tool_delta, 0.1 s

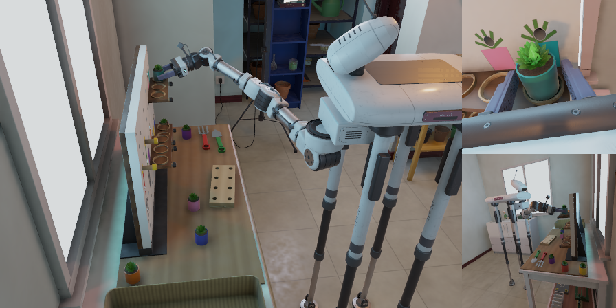R -311 721 1717, -92 24 -32, -33 0 94, 62. Base. Camera 1116, 0 55 83, 100 0 0

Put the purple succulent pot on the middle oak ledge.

R501500494
